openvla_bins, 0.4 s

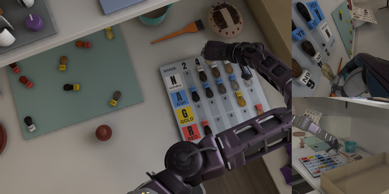R 219 -162 1123, -7 -32 94, -100 7 -5, 8, tips 13 25 104, 13 53 105, 6 38 53, -8 36 47, -18 35 42. Base. Camera 1130, 0 -23 -97

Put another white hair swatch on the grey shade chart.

200 134 132 98 129 88 0 128 128 128 128 128 128 128 128 128 128 128 128 128 128 128 128 128 128
